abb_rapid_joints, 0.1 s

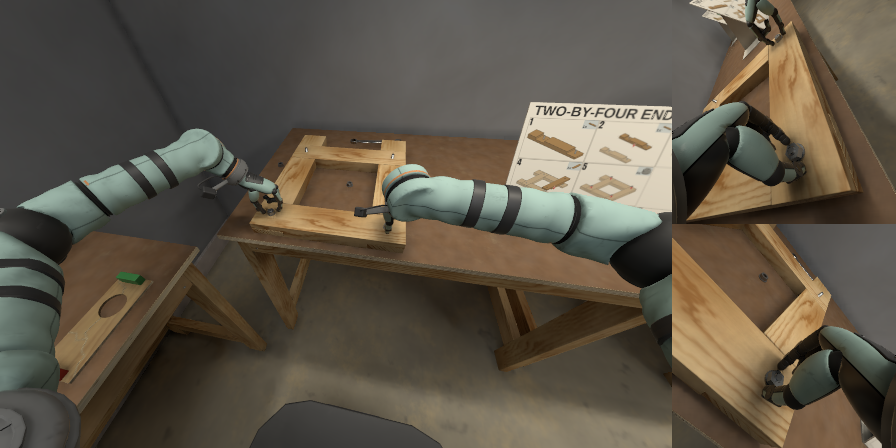R joints 90 38 -74 99 78 -96 112, 560 -22 51, 0 0 -100, 100 1 0, 14, tips 13 20 104, 12 58 105, 5 36 62. L joints 67 72 -54 83 135 -74 -30, 563 289 50, 0 0 -100, -36 93 1, 15, tips 13 -20 104, 13 -59 105, 6 -36 62. Torso joints 202. Base. Camera 171 19 462, 66 15 -74, 19 -98 -3
T_ROB_R: MoveAbsJ [89.7,38.3,-74.1,99.0,78.4,-96.3,111.6], vmax, fine, tool0;
T_ROB_R: g_MoveTo 14.0;
T_ROB_R: Set_thumb [13.1,20.5,104.5];
T_ROB_R: Set_index [12.3,58.2,105.4];
T_ROB_R: Set_middle [5.4,36.1,62.0];
T_ROB_L: MoveAbsJ [67.0,72.1,-54.5,83.2,134.7,-74.1,-30.5], vmax, fine, tool0;
T_ROB_L: g_MoveTo 15.2;
T_ROB_L: Set_thumb [12.8,-20.1,104.3];
T_ROB_L: Set_index [12.8,-59.4,105.2];
T_ROB_L: Set_middle [5.7,-36.3,61.7];
Set_torso [202.4];
Set_base [0.0,0.0,0.0];

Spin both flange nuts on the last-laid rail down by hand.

T_ROB_R: MoveAbsJ [84.6,43.0,-69.2,99.6,75.8,-77.3,76.2], vmax, fine, tool0;
T_ROB_R: g_MoveTo 14.5;
T_ROB_R: Set_thumb [13.8,20.0,104.4];
T_ROB_R: Set_index [12.2,58.2,105.4];
T_ROB_R: Set_middle [4.8,36.2,62.5];
T_ROB_L: MoveAbsJ [66.9,78.2,-58.7,95.0,115.3,-56.4,-3.5], vmax, fine, tool0;
T_ROB_L: g_MoveTo 8.3;
T_ROB_L: Set_thumb [12.8,-26.1,102.8];
T_ROB_L: Set_index [13.2,-53.3,103.7];
T_ROB_L: Set_middle [5.6,-36.4,61.9];
